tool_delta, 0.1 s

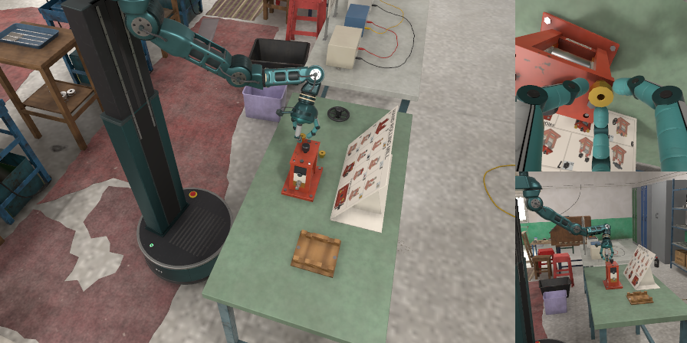R 148 1027 1089, 0 100 1, 45 -1 89, 33, tips 0 -25 152, 21 12 152, -21 12 152. Base. Camera 1233, -2 75 66, 100 2 0

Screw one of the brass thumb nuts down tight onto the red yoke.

R501500499500499452502t500499500i500500500m499501501 B500500500
